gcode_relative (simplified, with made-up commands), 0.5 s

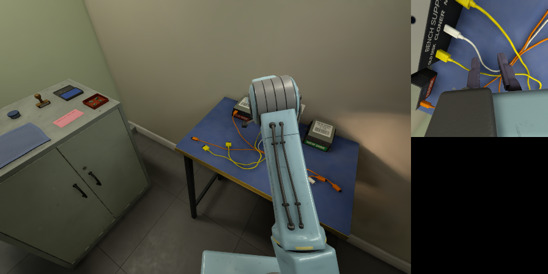R 678 -41 72, 10 -41 -91, -97 -24 0, 29. Base. Camera 21 192 679, 70 6 -71, 9 -100 0

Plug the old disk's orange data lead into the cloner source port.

G91 G1 X-75.9 Y-85.9 Z-2.8 A0.8 B0.0 C-25.1 S29.4
